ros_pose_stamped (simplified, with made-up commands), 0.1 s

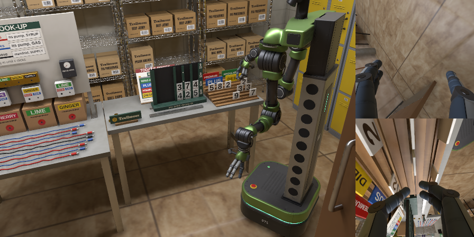R 513 -253 894, 21 39 -89, -84 54 4, 18, tips 0 -18 146, 12 17 147, -12 17 147. L 86 562 694, 2 59 -81, -2 -81 -59, 126, tips 0 75 145, 12 -74 147, -12 -74 147. Base. Camera -478 1674 1760, 56 -66 -49, -78 -62 -6
right_pose: {position: {x: 0.5130, y: -0.2529, z: 0.8941}, orientation: {x: -0.464, y: 0.856, z: 0.125, w: 0.192}}
right_gripper: {position: 0.0179}
right_thumb: {thumb_x: 0.0000, thumb_y: -0.0182, thumb_z: 0.1456}
right_index: {index_x: 0.0115, index_y: 0.0169, index_z: 0.1470}
right_middle: {middle_x: -0.0115, middle_y: 0.0168, middle_z: 0.1471}
left_pose: {position: {x: 0.0857, y: 0.5618, z: 0.6937}, orientation: {x: -0.951, y: 0.010, z: -0.005, w: 0.310}}
left_gripper: {position: 0.1261}
left_thumb: {thumb_x: 0.0000, thumb_y: 0.0752, thumb_z: 0.1454}
left_index: {index_x: 0.0115, index_y: -0.0741, index_z: 0.1465}
left_middle: {middle_x: -0.0115, middle_y: -0.0741, middle_z: 0.1465}
base: {forward: 0.0000, left: 0.0000, turn_left: 0.000}

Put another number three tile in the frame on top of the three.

right_pose: {position: {x: 0.4982, y: -0.2653, z: 0.8564}, orientation: {x: -0.458, y: 0.860, z: 0.122, w: 0.187}}
right_gripper: {position: 0.0181}
right_index: {index_x: 0.0115, index_y: 0.0170, index_z: 0.1469}
right_middle: {middle_x: -0.0115, middle_y: 0.0169, middle_z: 0.1471}
left_pose: {position: {x: 0.0858, y: 0.5619, z: 0.6936}, orientation: {x: -0.951, y: 0.010, z: -0.004, w: 0.309}}
